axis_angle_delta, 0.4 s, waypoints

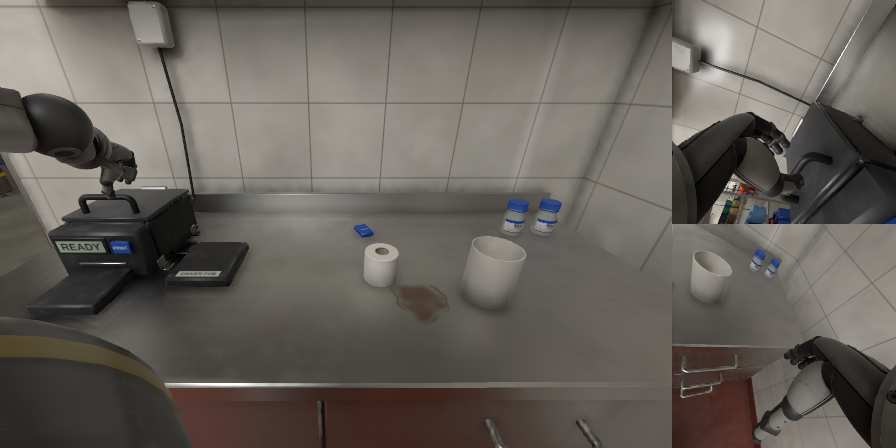R 601 -100 169, -6 0 -100, 100 0 -6, 81, tips 13 -10 103, 18 89 104, 3 90 105, -11 90 102, -24 88 86. L 369 711 171, -11 51 -86, -67 -67 -31, 36, tips 13 -15 104, 18 -63 105, 3 -63 105, -10 -64 102, -23 -66 92. Camera 303 64 342, 63 63 -45, 71 -71 0

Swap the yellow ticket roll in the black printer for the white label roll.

right position: 0.2 0.0 -0.4; rotation: -0.12 0.99 -0.07 0.4
left position: -0.6 1.0 -1.7; rotation: -0.22 0.97 0.05 0.3; gripper: 2.9; thumb: 0.0 -0.5 0.0; index: 0.0 0.5 0.0; middle: 0.0 0.4 0.0; ring: 0.0 0.5 0.0; little: 0.0 0.5 0.0
